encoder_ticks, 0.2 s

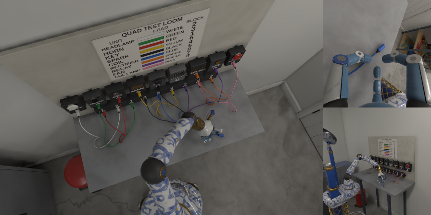R joints -14 43 -53 102 -9 47 153, 412 -333 40, -29 -57 -77, -94 5 33, 26, tips 0 -21 132, 18 11 133, -18 11 132. Torso joints 476. Base. Camera 260 15 1225, 30 -10 -95, -30 -95 0
1885,2537,1440,3210,1944,2585,3791,26,0,-21,132,18,11,133,-18,11,132,476,0,0,2048

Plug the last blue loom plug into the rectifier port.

1892,2538,1441,3211,1944,2578,3786,26,0,-21,132,18,11,132,-18,11,132,476,0,0,2048
